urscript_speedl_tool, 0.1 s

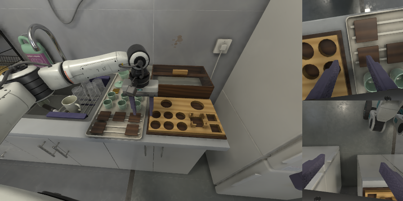R 358 270 37, 0 100 0, -97 0 24, 128. L -38 406 347, 1 100 1, -100 1 7, 63. Base. Camera 1270, 0 69 72, 100 0 0

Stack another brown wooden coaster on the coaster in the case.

speedl(in_tool([0.000, 0.000, 0.000, 0.00, 0.00, 0.00]), a=5) # right
rq_move(0) # right
speedl(in_tool([-0.006, 0.243, 0.025, -0.02, 0.04, 0.00]), a=5) # left
rq_move(130) # left
set_base([0.000, 0.000, 0.00])
